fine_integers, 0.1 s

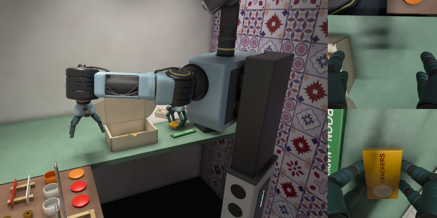R 418 -198 27, 0 0 -100, 100 3 0, 49, tips 19 -32 130, 19 33 131, -19 33 131, -19 -32 131. L 522 304 126, 0 0 -100, 40 92 0, 112, tips 19 66 131, 19 -66 132, -19 -66 131, -19 67 131. Base. Camera -352 768 607, 62 -69 -37, -74 -67 1
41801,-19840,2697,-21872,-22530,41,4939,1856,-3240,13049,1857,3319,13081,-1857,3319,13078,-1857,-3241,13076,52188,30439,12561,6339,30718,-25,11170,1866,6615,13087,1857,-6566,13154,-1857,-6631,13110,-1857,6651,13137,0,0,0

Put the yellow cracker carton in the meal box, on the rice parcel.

41585,-17677,5549,-20762,-23549,51,3494,1856,-2386,12906,1857,1880,12826,-1857,1875,12821,-1857,-1804,12798,52150,30419,12591,6339,30720,-13,11129,1864,6611,13090,1857,-6559,13159,-1857,-6624,13116,-1857,6644,13142,6,-5,3
